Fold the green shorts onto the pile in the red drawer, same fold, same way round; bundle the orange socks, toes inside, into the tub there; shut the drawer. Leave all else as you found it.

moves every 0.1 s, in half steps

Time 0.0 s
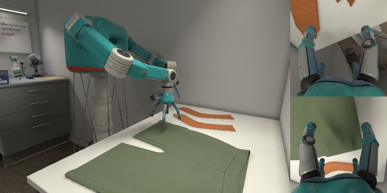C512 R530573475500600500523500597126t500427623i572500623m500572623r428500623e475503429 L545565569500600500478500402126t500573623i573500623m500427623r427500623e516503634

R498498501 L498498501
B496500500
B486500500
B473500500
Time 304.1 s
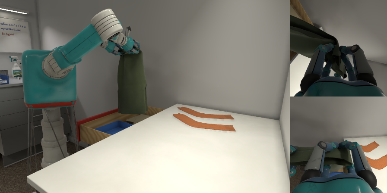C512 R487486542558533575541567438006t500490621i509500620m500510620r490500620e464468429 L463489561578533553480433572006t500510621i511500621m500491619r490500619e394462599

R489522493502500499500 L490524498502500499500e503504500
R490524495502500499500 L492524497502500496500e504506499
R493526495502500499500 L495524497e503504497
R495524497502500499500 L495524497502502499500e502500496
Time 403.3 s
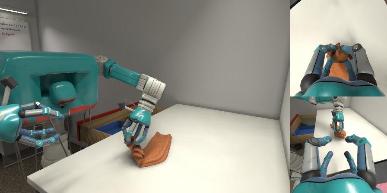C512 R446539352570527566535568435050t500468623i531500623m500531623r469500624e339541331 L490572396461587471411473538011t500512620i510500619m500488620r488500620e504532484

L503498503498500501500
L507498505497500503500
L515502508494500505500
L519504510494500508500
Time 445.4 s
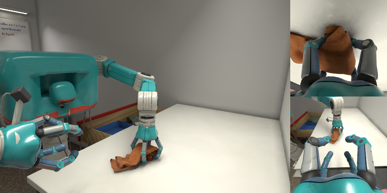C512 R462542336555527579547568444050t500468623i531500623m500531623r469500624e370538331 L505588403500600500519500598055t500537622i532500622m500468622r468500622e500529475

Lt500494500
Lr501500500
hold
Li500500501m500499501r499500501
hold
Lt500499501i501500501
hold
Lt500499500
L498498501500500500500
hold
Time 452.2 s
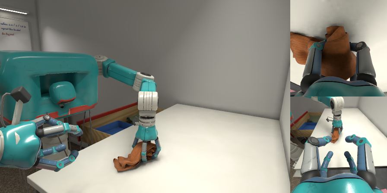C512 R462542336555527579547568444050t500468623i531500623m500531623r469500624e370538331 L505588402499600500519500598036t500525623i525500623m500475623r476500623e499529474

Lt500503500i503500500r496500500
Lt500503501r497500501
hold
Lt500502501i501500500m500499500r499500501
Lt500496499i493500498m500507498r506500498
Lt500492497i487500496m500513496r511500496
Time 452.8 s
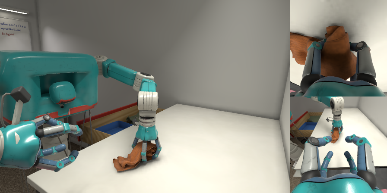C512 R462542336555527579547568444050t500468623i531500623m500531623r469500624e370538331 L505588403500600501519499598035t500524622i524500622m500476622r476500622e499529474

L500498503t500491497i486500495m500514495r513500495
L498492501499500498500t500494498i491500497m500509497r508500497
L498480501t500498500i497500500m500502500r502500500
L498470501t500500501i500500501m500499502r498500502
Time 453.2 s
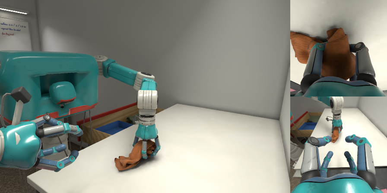C512 R462542336555527579547568444050t500468623i531500623m500531623r469500624e370538331 L505586403500600500519500598022t500519621i518500621m500483620r483500620e500528475

L500464500t500501501i501500501m500497502r497500502
L500462500i501500501
L498460501m500498501r498500501
L497462503500498497500t500500501i501500501
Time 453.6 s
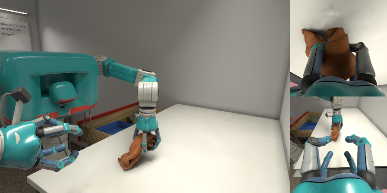C512 R462542336555527579547568444050t500468623i531500623m500531623r469500624e370538331 L505579403500600500519500598027t500520622i520500622m500480622r480500622e501524475

L497462503503496495500m500499501r498500501
L498462504505496493500m500499500
L497462505505496493500r500500501
L497462508505496493500
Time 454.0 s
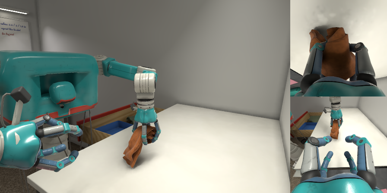C512 R462542336555527579547568444050t500468623i531500623m500531623r469500624e370538331 L505571404505600503515496599029t500521623i521500623m500479622r478500623e501520474

L496462511505496493500
L496462511505496493500
L496464511503496495500
L495468510503498495500
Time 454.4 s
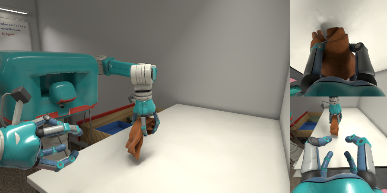C512 R462542336555527579547568444050t500468623i531500623m500531623r469500624e370538331 L505564406510599506512492599029t500521623i521500623m500479622r479500623e502516474

L497478508502498496500
L497484505502498499500
L498490504502498499500
hold
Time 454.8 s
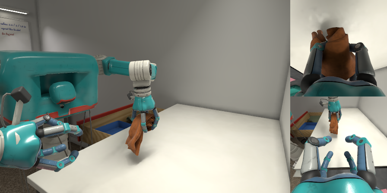C512 R462542336555527579547568444050t500468623i531500623m500531623r469500624e370538331 L504561407511599508511491599029t500521623i521500623m500479622r479500623e502514474

hold
hold
hold
hold
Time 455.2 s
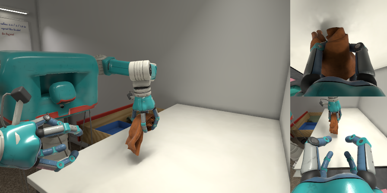C512 R462542336555527579547568444050t500468623i531500623m500531623r469500624e370538331 L504561407511599508511491599029t500521623i521500623m500479622r479500623e502514474

hold
hold
hold
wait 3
L499496508
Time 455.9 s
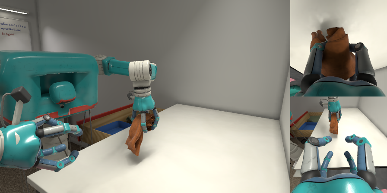C512 R462542336555527579547568444050t500468623i531500623m500531623r469500624e370538331 L504561407511599508511491599029t500521623i521500623m500479622r479500623e502514474

L502496514
R501498507499498498500 L505494525500498500500
R506498516497498500500 L507494536500496500500e517494533
R511498528498496501500 L512494548502494499500
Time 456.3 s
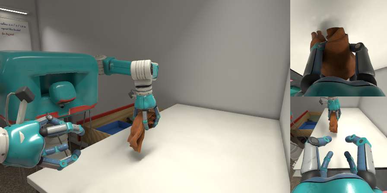C512 R463542338554528579547568444050t500468623i531500623m500531623r469500624e371538331 L506561413512599508509491599029t500521623i521500623m500479622r479500623e505514479

R514500541497496503500 L514492559502494499500
R521502553496494501500 L513492565500492500500
R525502563494494502500 L516492568502492499500
R529502570494492502500 L516494568502492499500e519480565
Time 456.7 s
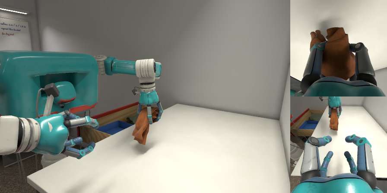C512 R468543350550532581549567444050t500468623i531500623m500531623r469500624e373539332 L510560427512599510503490599029t500521623i521500623m500479622r479500623e510514492

R529504570494492502500 L515494569502492499500e516472562
R529504570494492502500 L513494571503492500500e513482568
R530504572494492502500 L513496571503492500500
R530502572496492501500 L515496569502492499500
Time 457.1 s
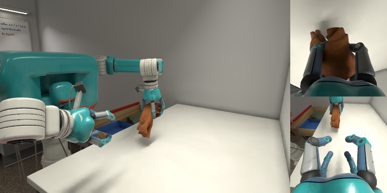C512 R475545366544536582551565444050t500468623i531500623m500531623r469500624e380540335 L513559442512599512497489599029t500521623i521500623m500479622r479500623e513510506

R530502572494494502500 L513496568502492499500
R530504572494492502500 L512496569502492499500
R530502572494492502500 L513496571502492499500
R529504570494494502500 L513498571503492500500
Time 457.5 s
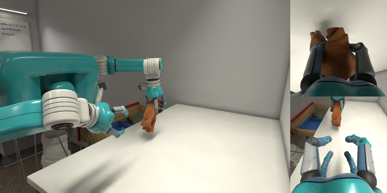C512 R482546381538541583553564444050t500468623i531500623m500531623r469500624e389540339 L516559457512598513491488599029t500521623i521500623m500479622r479500623e513508520

R529502570494492502500 L512498569503492500500
R530504572494492502500 L512498569502492499500
R530502572494492502500 L513498571502492499500
R530504572494492502500 L510500570502492499500
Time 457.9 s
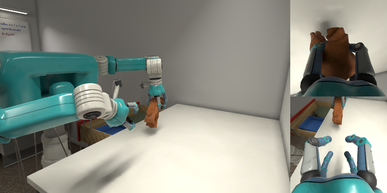C512 R488547397532545583555563445050t500468623i531500623m500531623r469500624e399539345 L519560472512598515485486598029t500521623i521500623m500479622r479500623e511506535

R530502569494494502500 L509500569502492499500
R530502569494494502500 L509500566502492499500
R528502566496492501500 L509500563502492499500
R521502556496494501500 L507500552500492500500
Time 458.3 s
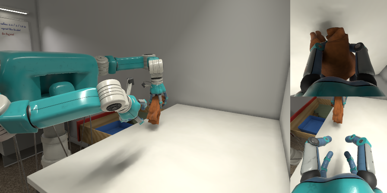C512 R495549411527548583557562446050t500468623i531500623m500531623r469500624e409536353 L522560486512598517479486597029t500521623i521500623m500479622r479500623e506503548

R516502544496496501500 L505498540
R512500529 L502498527502498499500
R508498519499498498500 L502498517502498499500
R503498510 L501498510
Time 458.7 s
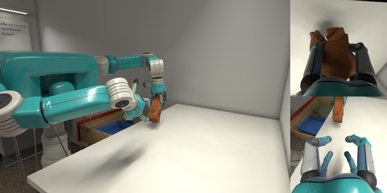C512 R497549417525550583558561446050t500468623i531500623m500531623r469500624e413534358 L522561492512598517477486596029t500521623i521500623m500479622r479500623e503502553

hold
hold
hold
hold
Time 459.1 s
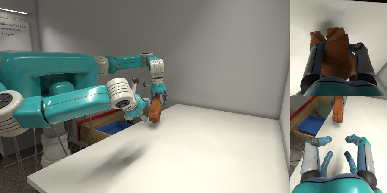C512 R498549417525550583558561446050t500468623i531500623m500531623r469500624e414534358 L523561492511598517477486596029t500521623i521500623m500479622r479500623e503502553

hold
hold
B499500500
B497500500
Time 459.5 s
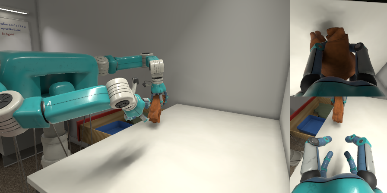C512 R497549417525550583558561446050t500468623i531500623m500531623r469500624e413534358 L522561492511598517477485596029t500521623i521500623m500479622r479500623e503502553

B496500500
B494500500
B493500500
B492500500
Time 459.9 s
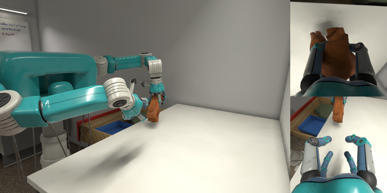C512 R495549419525550583558561446050t500468623i531500623m500531623r469500624e411534360 L520561494511598517477486596029t500521623i521500623m500479622r479500623e501502555

B491500500
B490500500
B490500500
B490500500
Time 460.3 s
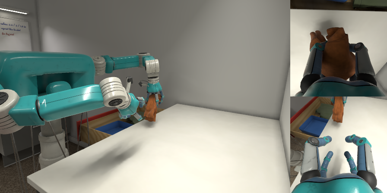C512 R492549421525550583558561446050t500468623i531500623m500531623r469500624e408534362 L517561496512598517477486596029t500521623i521500623m500479622r479500623e498502557

B490500500
L498498501 B490500500
B491500500
B492500500
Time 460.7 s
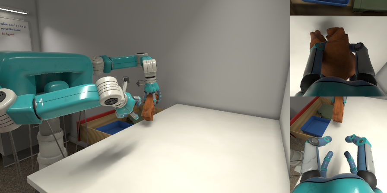C512 R488549424525550583558561446050t500468623i531500623m500531623r469500624e405534365 L513561499512598517477486596029t500521623i521500623m500479622r479500623e494502560

B493500500
B494500500
B495500500
hold
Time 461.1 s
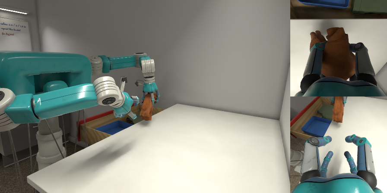C512 R486549425525550583558561446050t500468623i531500623m500531623r469500624e403534366 L511561500512598517477486596029t500521623i521500623m500479622r479500623e492502561

hold
B499500500
B498500500
B496500500
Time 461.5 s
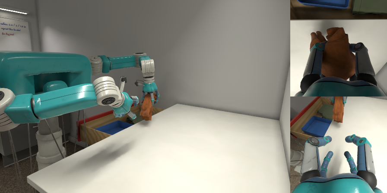C512 R486549425525550583558561446050t500468623i531500623m500531623r469500624e402534367 L511561500511598517477486596029t500521623i521500623m500479622r479500623e491502562

B495500500
B494500500
B492500500
B491500500
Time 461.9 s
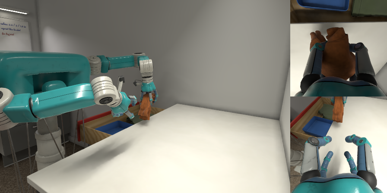C512 R483549427525550583558561446050t500468623i531500623m500531623r469500624e400534368 L508561502511598517477485596029t500521623i521500623m500479622r479500623e489502563

B491500500
B490500500
B490500500
B490500500
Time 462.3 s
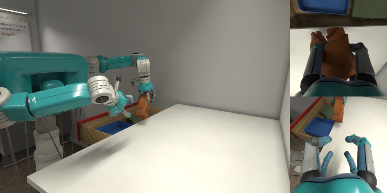C512 R480549430525550583558561446050t500468623i531500623m500531623r469500624e396534371 L505561505512598517477486596029t500521623i521500623m500479622r479500623e486502566

B490500500
B490500500
B491500500
B493500500
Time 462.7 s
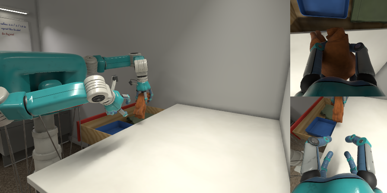C512 R476549432525550583558561446050t500468623i531500623m500531623r469500624e393534373 L502561507512598517477486596029t500521623i521500623m500479622r479500623e482502568

B494500500
B495500500
B496500500
hold
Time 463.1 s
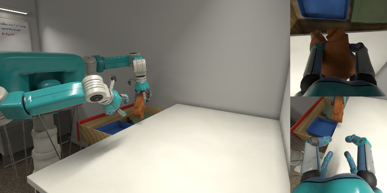C512 R475549433525550583558561446050t500468623i531500623m500531623r469500624e391534374 L500561508512598517477486596029t500521623i521500623m500479622r479500623e481502569

hold
B499500500
B497500500
B495500500
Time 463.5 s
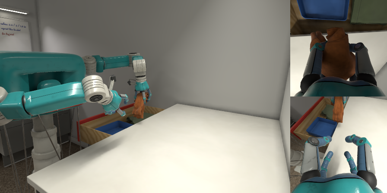C512 R474549434525550583558561446050t500468623i531500623m500531623r469500624e391534375 L499561509511598517477486596029t500521623i521500623m500479622r479500623e480502570

B494500500
B493500500
B492500500
B491500500
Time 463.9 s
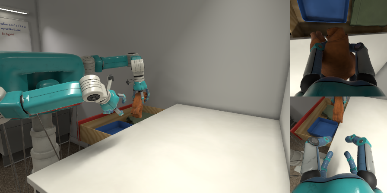C512 R472549436525550583558561446050t500468623i531500623m500531623r469500624e388534377 L497561511511598517477486596029t500521623i521500623m500479622r479500623e478502572

B490500500
B490500500
B490500500
B490500500
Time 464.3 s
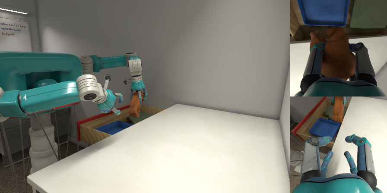C512 R468549438525550583558561446050t500468623i531500623m500531623r469500624e385534379 L493561513511598517477486596029t500521623i521500623m500479622r479500623e474502574

B490500500
B491500500
B492500500
B493500500
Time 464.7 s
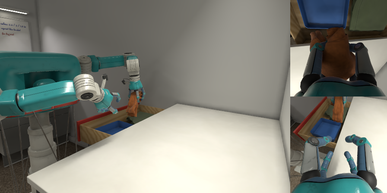C512 R465549441525550583558561446050t500468623i531500623m500531623r469500624e381534382 L490561515511598517477486596029t500521623i521500623m500479622r479500623e471502577

B495500500
B496500500
hold
B497500500
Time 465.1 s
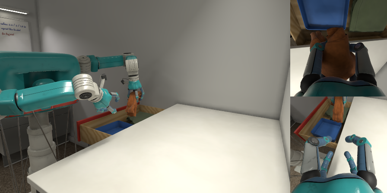C512 R464549441525550583558561446050t500468623i531500623m500531623r469500624e380534383 L489561516511598517477486596029t500521623i521500623m500479622r479500623e469502578

B488500499
B473500499
B460500499
B452500500
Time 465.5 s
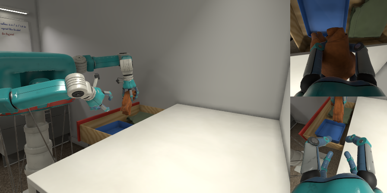C512 R453549449525550583558561446050t500468623i531500623m500531623r469500624e371534389 L478561524512598517477486596029t500521623i521500623m500479622r479500623e461501584

B451500500
B456500500
B466500500
B481500500
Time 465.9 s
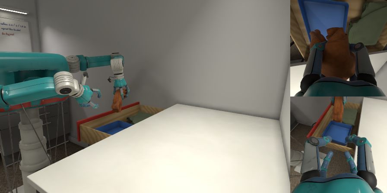C512 R439549459525550583558560446050t500468623i531500623m500531623r469500624e356534400 L464560534512598517477486596029t500521623i521500623m500479622r479500623e446502595

hold
hold
hold
hold
